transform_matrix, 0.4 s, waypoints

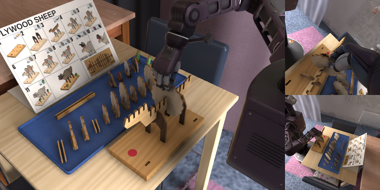R 359 -42 198, -2 -7 -100, -8 100 -7, 2, tips 13 33 104, 17 48 103, 3 47 102, -8 34 55, -18 33 50. Base. Camera -8 492 712, 50 -57 -65, -75 -66 0
matrix: -0.997 -0.075 -0.021 0.359 -0.074 0.995 -0.067 -0.042 0.026 -0.065 -0.998 0.198; gripper: 0.002; thumb: 0.013 0.033 0.104; index: 0.017 0.048 0.103; middle: 0.003 0.047 0.102; ring: -0.008 0.034 0.055; little: -0.018 0.033 0.050
base: 0.000 0.000 0.000

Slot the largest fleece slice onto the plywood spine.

matrix: -0.997 -0.074 -0.019 0.359 -0.072 0.995 -0.066 -0.042 0.024 -0.064 -0.998 0.187; gripper: 0.000; thumb: 0.013 0.042 0.101; index: 0.017 0.044 0.102; middle: 0.004 0.045 0.100; ring: -0.008 0.034 0.056
